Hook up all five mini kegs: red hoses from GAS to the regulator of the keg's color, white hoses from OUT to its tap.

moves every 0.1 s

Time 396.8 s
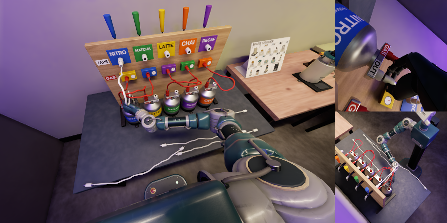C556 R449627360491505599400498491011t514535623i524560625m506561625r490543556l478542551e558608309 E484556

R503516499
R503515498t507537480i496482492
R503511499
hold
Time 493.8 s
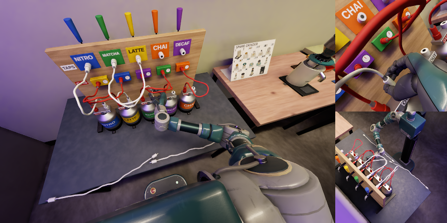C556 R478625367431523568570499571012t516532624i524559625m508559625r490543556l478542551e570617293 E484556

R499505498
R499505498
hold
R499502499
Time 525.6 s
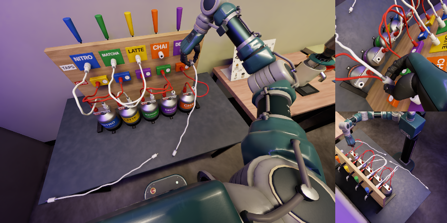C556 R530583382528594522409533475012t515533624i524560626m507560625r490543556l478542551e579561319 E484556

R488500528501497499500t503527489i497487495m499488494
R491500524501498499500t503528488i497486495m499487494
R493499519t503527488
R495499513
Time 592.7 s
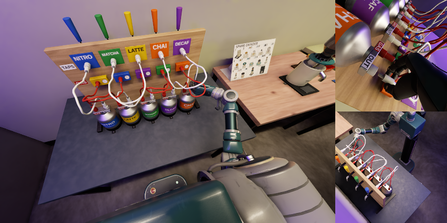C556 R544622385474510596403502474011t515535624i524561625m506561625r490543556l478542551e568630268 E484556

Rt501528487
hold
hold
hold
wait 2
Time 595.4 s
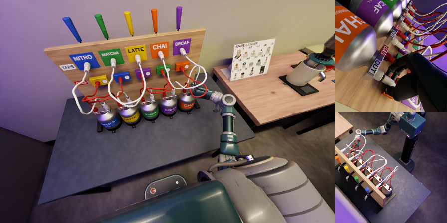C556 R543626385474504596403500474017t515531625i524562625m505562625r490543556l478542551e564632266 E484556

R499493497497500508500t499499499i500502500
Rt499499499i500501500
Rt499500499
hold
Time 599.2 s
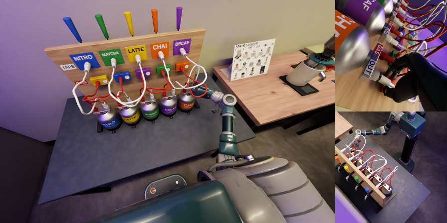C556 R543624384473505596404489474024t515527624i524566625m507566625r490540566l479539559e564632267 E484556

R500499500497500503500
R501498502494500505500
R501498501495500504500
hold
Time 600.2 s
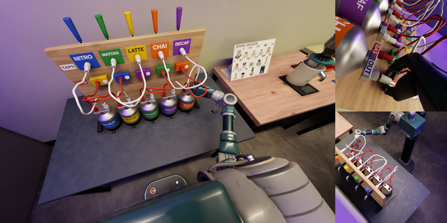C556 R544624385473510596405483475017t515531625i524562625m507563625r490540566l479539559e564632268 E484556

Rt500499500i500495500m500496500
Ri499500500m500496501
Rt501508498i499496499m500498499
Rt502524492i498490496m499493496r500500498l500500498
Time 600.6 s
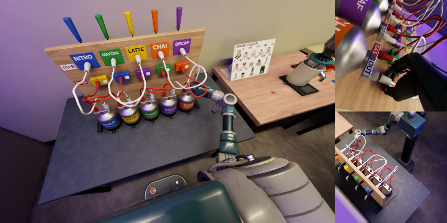C556 R544624385473510596405483475014t515530625i524560626m507559625r490540566l479539559e564632268 E484556

Rt504536484i497483493m499487492r500500497
Ri497482493l501500497
Rr500500497
Rt504532485i497483493m499488494r500500497l501501497
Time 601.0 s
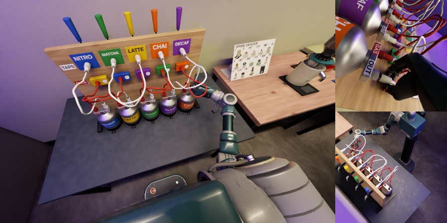C556 R544624385473510596405483475010t515534624i525560625m507558624r491540563l479539556e564632268 E484556

Rt504530487m499488495
Rt504528488i496484494m499489495r500500497l500500498
Rt503527490i496485495m499490496l500500498
Rt503525490i497486495r499500497l500500498
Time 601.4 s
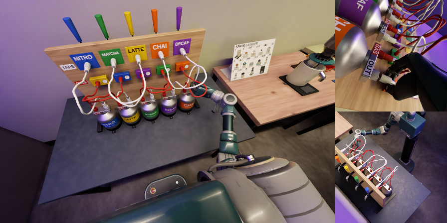C556 R544624385473510596405483475010t515534624i524560626m507558624r491540559l479540553e564632268 E484556

Rt503523491m498491496l500501498
R499499499501500499500t503526490m498490496r499501498
R498500498503500496500t505538481i496479491m498484492l500501499
R498501498504500494500t506540479i495477490m499482491r500502499l500501499
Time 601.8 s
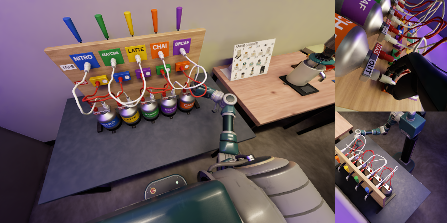C556 R543624385473508596404487474009t515534624i527559626m504558624r490541557l478541552e564632267 E484556

R498501498503500496500t506541478
R500502498
R501506499
R502510499
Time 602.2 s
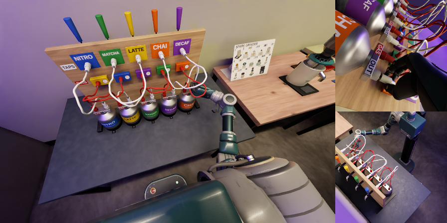C556 R544624385473506596404489474009t514534624i526559626m505558625r490542556l478541551e564632268 E484556

R502513499
R503515500
hold
R502513500i494476490m500481490r500501499
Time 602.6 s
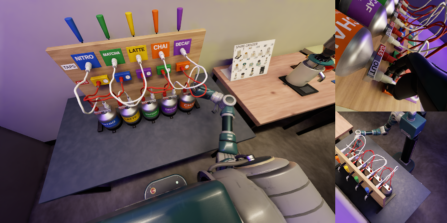C556 R544626386473505596404489474009t513535624i525560626m505558625r490542556l478541551e564632269 E484556

hold
hold
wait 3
R499501499
R497495499
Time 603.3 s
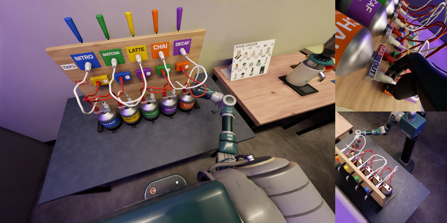C556 R544626386473506596404489474009t513535624i524560627m506558625r490543556l478541551e564632268 E484556

R498494499
hold
hold
hold
hold
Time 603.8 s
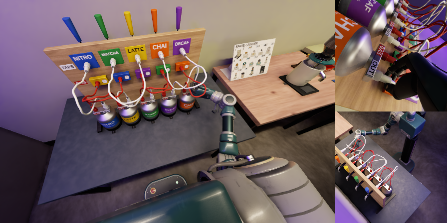C556 R543625385473508596404489474009t515535624i524560627m506558625r490543556l478541551e564632267 E484556

Rt505540479
Rt503528488i497485494m499490494r500499502l500499501
Rt501502498i499503498m500506499r500498506l501498506
Rt500483501i501517500m500516500l501498505
R498497498t499480500i499515499m501519500r500499508
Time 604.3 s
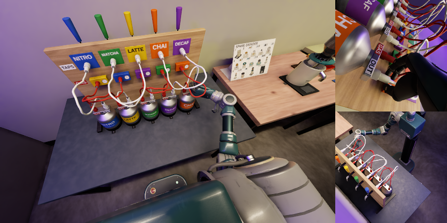C556 R543624385473506596404489474026t516528624i525569626m506568625r490541561l479539556e564632267 E484556

Rt498480500i499515499r500499505l500500502
Rt499492499i499505499m500506500r500499503l500500502
Rt500499500r500500501
Rl500500502
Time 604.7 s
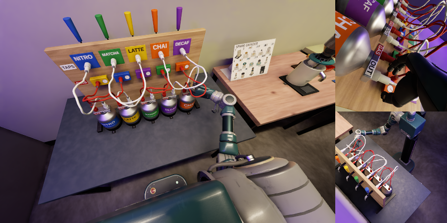C556 R543625385473507596404489474047t515515624i524578625m506578625r490540566l478539558e564632267 E484556

hold
Rt500501500
R501500492
R504501485
R506502479
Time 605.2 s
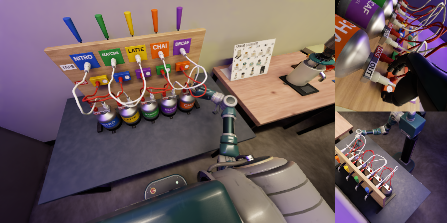C556 R544625382473507596404489474046t515516624i524578625m506578625r490540566l478539559e564633264 E484556

R508504474
R511506468
R514507464
R517508460
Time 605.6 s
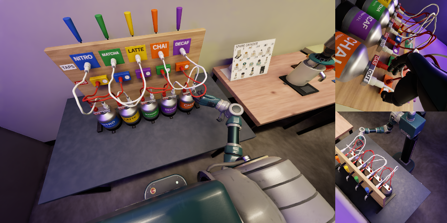C556 R549628369473507596404489474046t515516624i524578625m506578625r490540566l478539559e565634252 E484556

R519508458
R519507458
R519506458e505495464
R519505461
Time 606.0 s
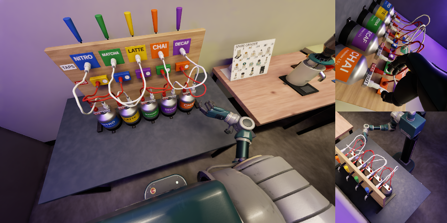C556 R557631351473507596404489474046t515516624i524578625m506578625r490540566l478539559e566633236 E484556

R518504464
R515503471
R512502476
R509501482
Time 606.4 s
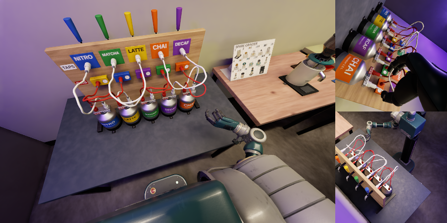C556 R564633337473507596404489474046t515516624i524578625m506578625r490540566l478539559e567631226 E484556

R506500487
R503500493
hold
hold
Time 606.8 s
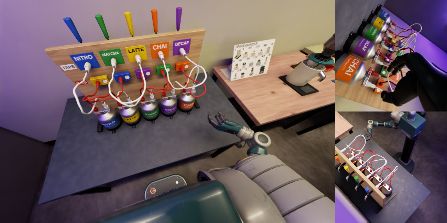C556 R566633334473507596404489474046t515516624i524578625m506578625r490540566l478539559e566630223 E484556

hold
hold
R499500500
R499500501
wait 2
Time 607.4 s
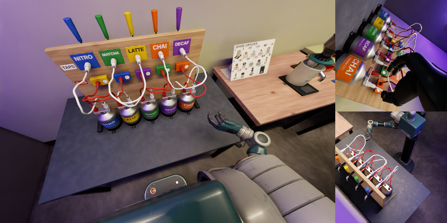C556 R566633334473507596404489474046t515516624i524578625m506578625r490540566l478539559e567631223 E484556

hold
hold
hold
hold
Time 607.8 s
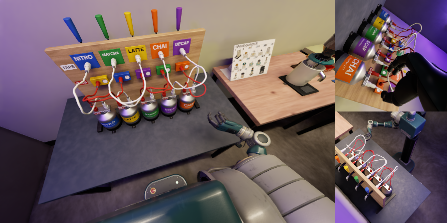C556 R566633334473507596404489474046t515516624i524578625m506578625r490540566l478539559e567631223 E484556

hold
hold
hold
hold
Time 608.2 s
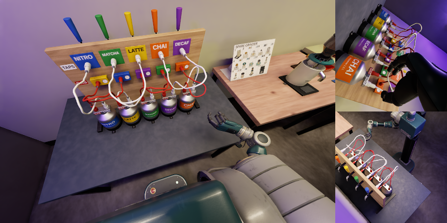C556 R566633334473507596404489474046t515516624i524578625m506578625r490540566l478539559e567631223 E484556

done
